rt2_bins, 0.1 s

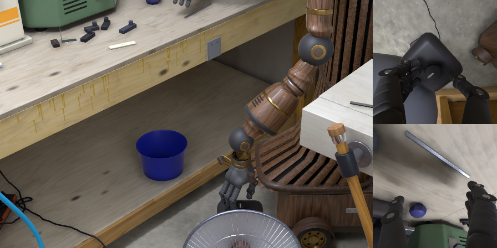R 469 -237 860, 30 0 -95, 0 100 0, 126, tips 0 -75 145, 23 74 147, 0 74 147, -23 74 147. L 283 393 406, 0 0 -100, -76 -65 0, 58, tips 0 38 145, 23 -37 147, 0 -37 147, -23 -37 147. Camera 374 1926 1688, 4 -84 -54, -100 -2 -3

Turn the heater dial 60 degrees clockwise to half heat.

0 128 128 128 128 128 128 0 128 128 128 128 128 128 128 128 128 128 128 128 128 128 127 128 128 128 137 128 128 128 128 128 128 128 128 128 128 128 128
